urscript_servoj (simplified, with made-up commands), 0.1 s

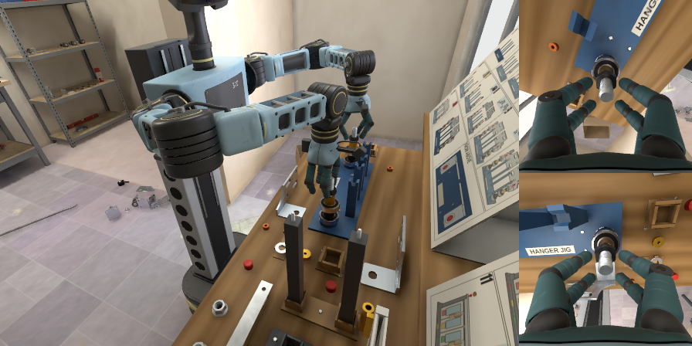R joints 105 37 -100 107 -79 85 -18, 439 -104 125, 0 0 -100, -5 -100 0, 35, tips 18 -25 131, 19 25 132, -19 23 131, -19 -23 131. L joints 95 55 -88 110 -86 94 -98, 448 212 126, 0 0 -100, -89 -45 0, 34, tips 18 25 131, 19 -25 132, -19 -22 131, -19 22 131. Torso joints 618. Base. Camera 584 -653 543, -43 72 -55, 89 45 -10
right: servoj([1.8348, 0.6432, -1.7454, 1.8703, -1.3784, 1.4908, -0.3214])
right: rq_move(176)
right: set_thumb([0.018, -0.025, 0.131])
right: set_index([0.019, 0.025, 0.132])
right: set_middle([-0.019, 0.023, 0.131])
right: set_ring([-0.019, -0.023, 0.131])
left: servoj([1.6506, 0.9603, -1.5368, 1.9221, -1.4953, 1.6474, -1.7118])
left: rq_move(177)
left: set_thumb([0.018, 0.025, 0.131])
left: set_index([0.019, -0.025, 0.132])
left: set_middle([-0.019, -0.022, 0.131])
left: set_ring([-0.019, 0.022, 0.131])
set_torso([0.618])
set_base([0.000, 0.000, 0.0000])

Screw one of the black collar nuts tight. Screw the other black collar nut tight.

right: servoj([1.8054, 0.6760, -1.7096, 1.8746, -1.4035, 1.5212, -0.9691])
right: rq_move(179)
right: set_middle([-0.019, 0.024, 0.132])
right: set_ring([-0.019, -0.024, 0.131])
left: servoj([1.6621, 0.9561, -1.5475, 1.9539, -1.4859, 1.6408, -1.0477])
left: rq_move(180)
left: set_middle([-0.019, -0.024, 0.131])
left: set_ring([-0.019, 0.023, 0.131])
